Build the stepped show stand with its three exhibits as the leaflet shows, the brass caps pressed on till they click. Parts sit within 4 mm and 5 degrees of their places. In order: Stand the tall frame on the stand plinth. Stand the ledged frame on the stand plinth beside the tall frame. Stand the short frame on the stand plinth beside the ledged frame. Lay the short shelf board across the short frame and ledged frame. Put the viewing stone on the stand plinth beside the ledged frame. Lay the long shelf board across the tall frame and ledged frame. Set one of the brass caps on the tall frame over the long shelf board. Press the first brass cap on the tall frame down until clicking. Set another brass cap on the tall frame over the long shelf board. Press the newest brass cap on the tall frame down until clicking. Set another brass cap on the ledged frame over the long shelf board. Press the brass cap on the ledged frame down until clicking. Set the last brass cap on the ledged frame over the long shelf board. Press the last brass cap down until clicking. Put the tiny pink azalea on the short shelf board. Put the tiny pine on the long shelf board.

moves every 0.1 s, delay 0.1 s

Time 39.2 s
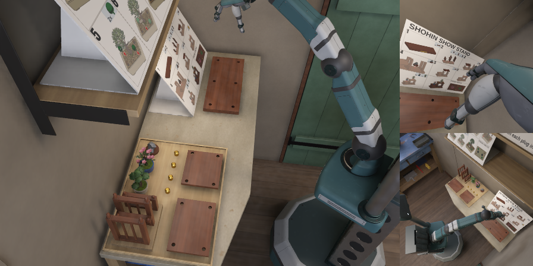C550 R528704548500600499422500562096t515488623i521606624m504606625e613699488

hold
R500499500
R500495500e500495500
R500489500e501488500
R500483500e501481499
R500479500e500479500
R500475500e497481503
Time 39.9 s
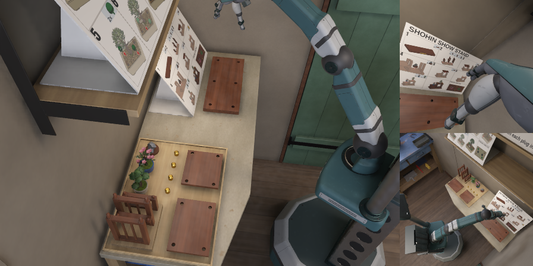C550 R528699548500600499422500562096t515488623i521606624m504606625e613695488

R500472500e493485506
R500475501e496483503
R500478501e499479501
R501478500e501478500
R500478500e499479500
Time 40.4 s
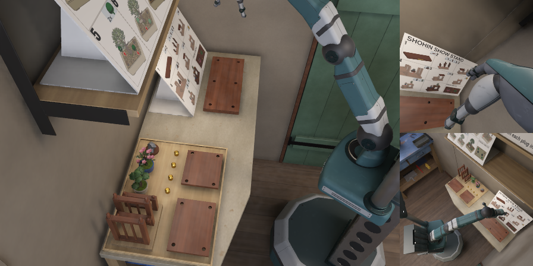C550 R528686549500600499422500562096t515488623i521606624m504606625e611685489

R500479500e501478499
R500479500e500478500
R500479500e501478499
R500479500e500479500
R500479500e501478500
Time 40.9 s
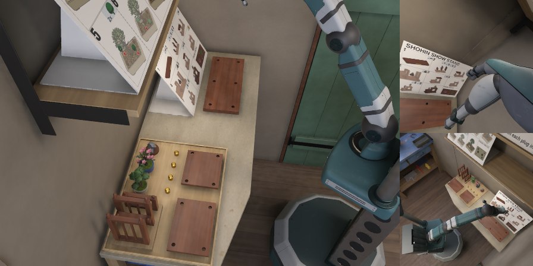C550 R528674548500600499422500562096t515488623i521606624m504606625e611672489

R500479500e500478500
R500479500e501478500
R500478500e499480501
R500478500e500479500
R500479500e501477499
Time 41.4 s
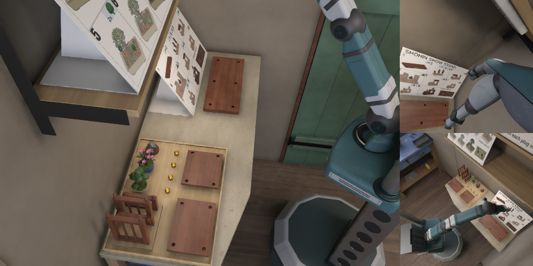C550 R528664548500600499422500562096t515488623i521606624m504606625e611663489

R500478500e500479500
R500478500e500479500
R500481501e502477499
R500484500e506473495
R500489500e506477495
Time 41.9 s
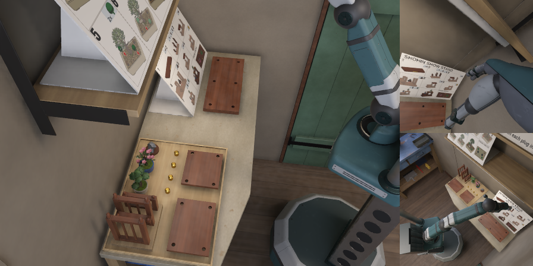C550 R528653549500600499422500562096t515488623i521606624m504606625e611651489

R500494500
hold
hold
hold
hold
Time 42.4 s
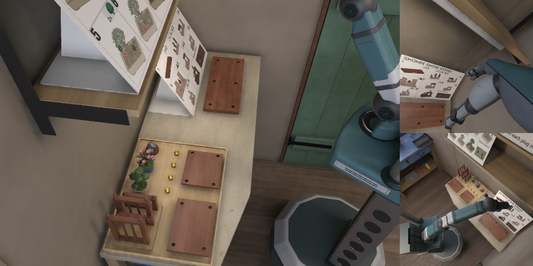C550 R528650549500600499422500562096t515488623i521606624m504606625e613646488

R495505492499500501500t500503501i500497501m500496500
R488511483499499502500t500512501i500488501m500488500
R481516473499499504500m500488500
R476520467498499505500t500512500i500489500m500488500
R473524463497499506500t500511500i500489500m500488500
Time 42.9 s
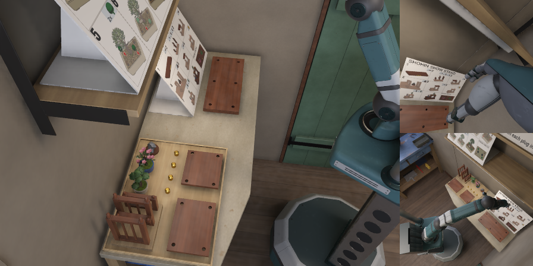C550 R524654542497600498421499561082t515498625i521595626m504596625e616642483

R472525461497499506500t500512500i500488500m500488500
R472526458496499506500t500513500i500489500m500488500
R473526457496498506500t500511500i500489500m500488500
R475526456496498506500t500510500i500488500m500488500
R476525455496498506500t500509500i500494500m500495500
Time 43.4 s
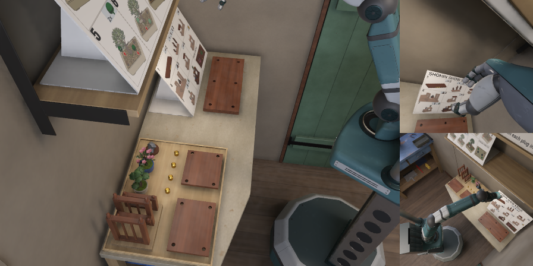C550 R510668522487599492420494560048t515515624i521578626m504578625e619637473

R478525454495498506500t500504500i500494500m500495500
R479525454495498505500t500503500m500497500
R480525453494498505500t500502499i500497499m500498499
R482525453494498505500t501513497i500491498m500495499
R484525452494498505500t500504499i500497499m500498499
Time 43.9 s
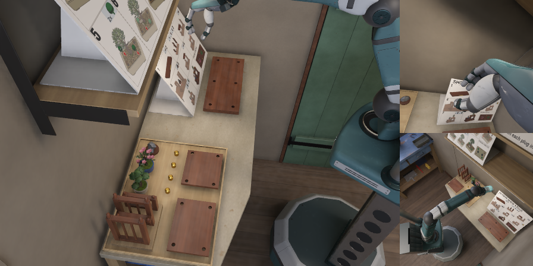C550 R498681498478596483419492558030t515523624i521568625m504569625e620636467

R485525451494498505500t501509498i500494498m500497499
R487525451494498505500t499495502i500505501m500502501
R488524450494498505500m500502501
R490524450494497504500
R492525449493497504500
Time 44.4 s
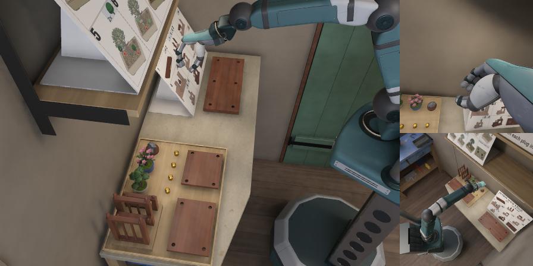C550 R491694473471592472417491556024t515528624i521567625m504568625e618636461

R494525449493498504500t500499500
R495524449493498504500
R497523449493497503500
R498524448493497503500
R500525448492497503500
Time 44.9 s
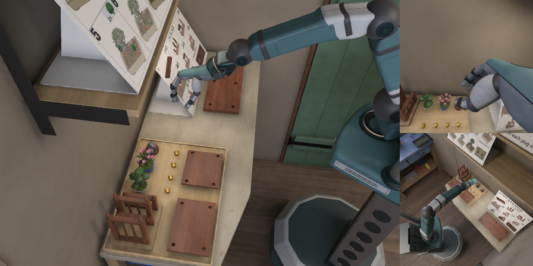C550 R488706447467586460415492553028t515525625i521568625m504568625e615637456

R502524449492497503500
R504523449492497502500
R505524449492497502500
R506524449492497502500
R508524449492497502500
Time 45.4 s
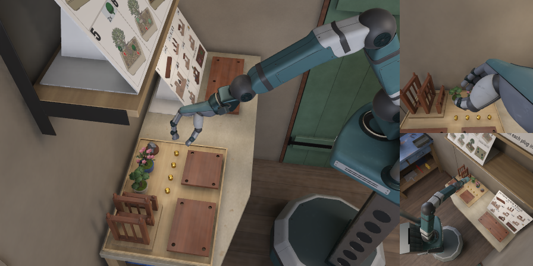C550 R489719421466578447413495549028t515525625i521568625m504568625e610640449

R509522452492497502500
R509520456493497501500
R507516465494498501500
R505511475496498500500
R503505487498499500500
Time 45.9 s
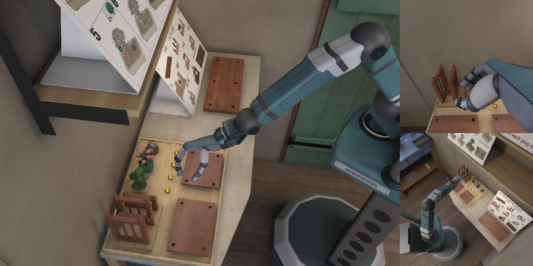C550 R493729397467570436411499545028t515525625i521568625m504568625e606644441

R501501495
R501500499
hold
hold
B500500496
B499500490
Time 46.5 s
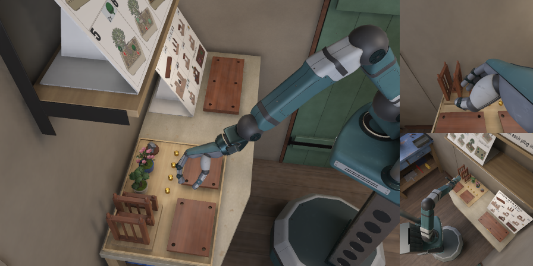C550 R494731394468568434410500544028t515525625i521568625m504568625e605645440

B497500481
B496500473
R500499501 B496500466
B495500459
B494500452
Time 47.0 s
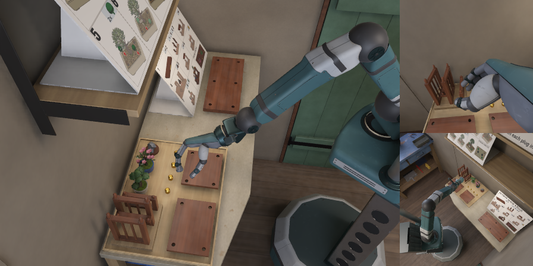C550 R492731406463568437414500550028t515525625i521568625m504568625e606645444

R501500501 B493500445
B493500439
B492501434
B491501429
R500499501 B491501425
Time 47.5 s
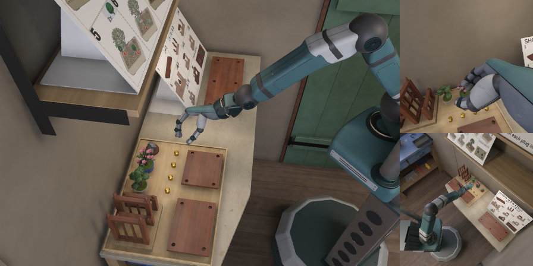C550 R490731440451568446426500567028t515525625i521568625m504568625e609645453

B490501421
B490501418
B489501416
B489501414
B489501413
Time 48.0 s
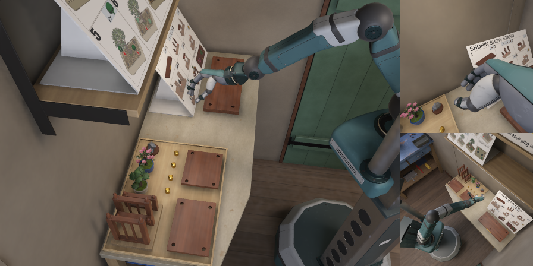C550 R499731487438569462448500585028t515525625i521568625m504568625e617645465

B490501413
B490501413
B489501414
B489501416
B490501418
